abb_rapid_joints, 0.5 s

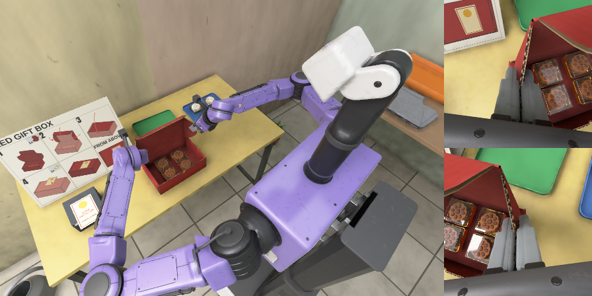R joints 82 34 90 108 25 81 38, 562 -26 173, 59 20 -78, 35 -94 2, 6. L joints 61 64 115 109 51 65 -5, 587 230 172, 54 -30 -79, -52 -86 -3, 6. Torso joints 755. Base. Camera 8 381 940, 41 -44 -80, -69 -72 4
T_ROB_R: MoveAbsJ [81.5,33.6,90.3,108.4,25.1,80.7,38.3], vmax, fine, tool0;
T_ROB_R: g_MoveTo 6.3;
T_ROB_L: MoveAbsJ [61.2,64.1,114.8,109.1,50.7,65.3,-4.6], vmax, fine, tool0;
T_ROB_L: g_MoveTo 6.4;
Set_torso [754.6];
Set_base [0.0,0.0,0.0];

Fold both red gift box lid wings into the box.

T_ROB_R: MoveAbsJ [84.0,22.1,83.5,106.4,6.3,100.2,61.4], vmax, fine, tool0;
T_ROB_R: g_MoveTo 0.5;
T_ROB_L: MoveAbsJ [56.1,61.8,113.9,119.9,18.1,73.8,32.9], vmax, fine, tool0;
T_ROB_L: g_MoveTo 0.0;
Set_base [-0.1,0.0,0.0];
